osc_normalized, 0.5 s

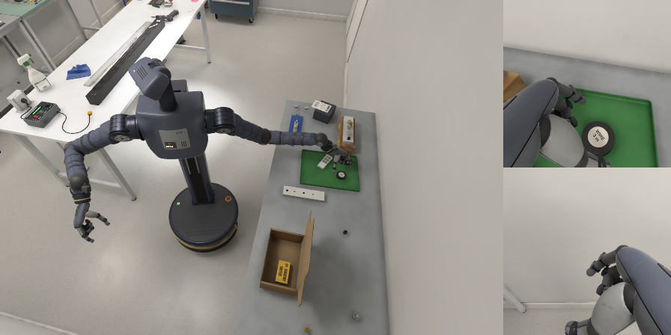R 469 -331 1052, 37 53 -77, 82 -57 0, 47, tips 15 4 124, 15 89 126, 6 43 75, -10 40 66, -21 39 60. L 164 858 912, 54 15 -83, 26 -97 0, 58, tips 15 2 125, 15 -97 126, 6 -44 74, -10 -40 66, -22 -39 60. Base. Camera 986 249 2126, -59 7 -81, 11 99 1

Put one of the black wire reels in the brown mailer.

[0.000, 0.000, 0.000, 0.000, 0.000, 0.000, 0.02, 0.000, 0.000, 0.000, 0.000, 0.000, 0.000, 0.000, 0.000, 0.000, 0.000, 0.000, 0.000, 0.000, 0.000, 0.000, 0.062, 0.016, -0.215, 0.000, 0.000, 0.000, -0.01, 0.001, -0.040, 0.001, 0.001, 0.052, 0.002, 0.000, 0.000, 0.000, 0.000, 0.000, 0.000, 0.000, 0.000, 0.000, 0.000, 0.000, 0.000]
